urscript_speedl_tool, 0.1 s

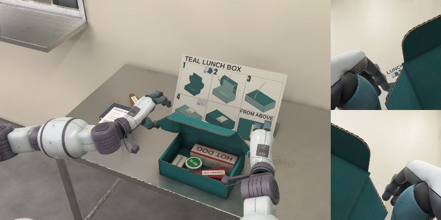R 262 847 920, 19 61 77, 22 -79 57, 48, tips 23 24 153, 30 93 155, 6 93 155. L -50 845 1090, 55 60 58, -35 80 -49, 50, tips 23 -23 154, 30 -93 155, 5 -93 155. Base. Camera 1023, -3 61 79, 100 5 0

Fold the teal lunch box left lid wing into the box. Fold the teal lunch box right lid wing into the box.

speedl(in_tool([0.015, -0.003, 0.005, 0.65, -0.10, 0.43]), a=5) # right
rq_move(146) # right
set_thumb([0.000, 0.000, 0.000]) # right
set_index([0.000, 0.000, 0.000]) # right
set_middle([0.000, 0.000, 0.000]) # right
speedl(in_tool([0.024, 0.001, 0.016, -0.65, -0.16, -0.29]), a=5) # left
rq_move(150) # left
set_thumb([0.000, 0.000, 0.000]) # left
set_index([0.000, 0.000, 0.000]) # left
set_middle([0.000, 0.000, 0.000]) # left
set_base([0.000, 0.000, 0.00])
